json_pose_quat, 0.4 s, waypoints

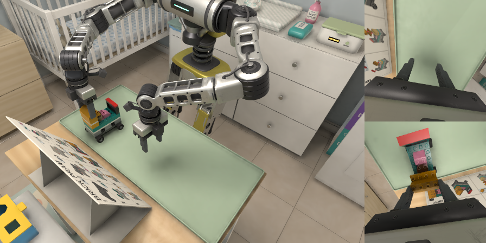R 540 -49 151, 0 0 -100, -4 100 0, 63. L 450 210 114, 0 0 -100, -100 -4 0, 56. Base. Camera 789 657 787, -52 -48 -71, -71 71 4
{"right": {"position": [0.540, -0.049, 0.151], "rotation": [0.002, -0.018, 1.000, 0.000], "gripper": 0.063}, "left": {"position": [0.450, 0.210, 0.114], "rotation": [0.001, -0.723, 0.691, 0.000], "gripper": 0.056}, "base": [0.000, 0.000, 0.000]}

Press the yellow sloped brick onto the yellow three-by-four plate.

{"right": {"gripper": 0.078}, "left": {"position": [0.450, 0.210, 0.113]}}
